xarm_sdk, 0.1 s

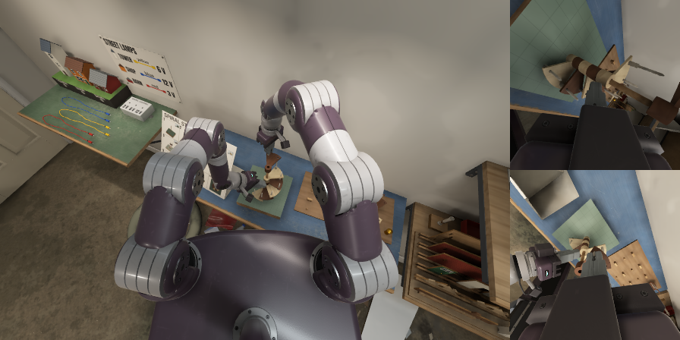R 522 -49 286, 0 0 -100, 69 -72 0, 4. L 433 -28 150, 25 -70 -67, 24 -63 74, 0. Base. Camera 11 1 1007, 50 1 -87, 1 -100 0
right.set_servo_cartesian([522.1, -49.1, 286.2, -179.8, 0.2, 43.7])
right.set_gripper_position(34)
left.set_servo_cartesian([432.5, -28.3, 150.5, 132.1, 0.7, 20.1])
left.set_gripper_position(0)
base.move(0.0, 0.0, 0.0)

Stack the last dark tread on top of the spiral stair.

right.set_servo_cartesian([522.3, -48.8, 273.3, -179.8, 0.1, 43.7])
right.set_gripper_position(0)
left.set_servo_cartesian([433.2, -28.8, 150.2, 132.1, 0.6, 20.1])
left.set_gripper_position(1)
